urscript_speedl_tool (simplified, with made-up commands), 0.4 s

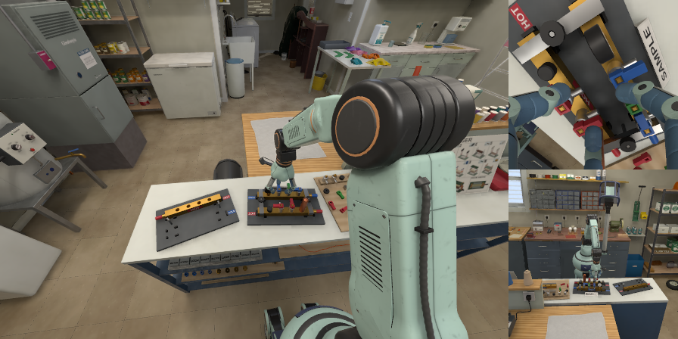R 108 585 437, 0 100 -3, 86 2 50, 49, tips 0 -33 146, 28 16 147, -28 16 146. Base. Head -6 47. Camera 715, 0 73 68, 100 0 0

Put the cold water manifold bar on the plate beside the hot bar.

speedl(in_tool([-0.116, 0.249, -0.011, 0.02, 0.03, 1.25]), a=5)
rq_move(168)
set_thumb([0.000, 0.000, 0.000])
set_index([0.000, 0.000, 0.000])
set_middle([0.000, 0.000, 0.000])
set_base([0.000, 0.000, 0.000])
set_head([0.00, 0.00])
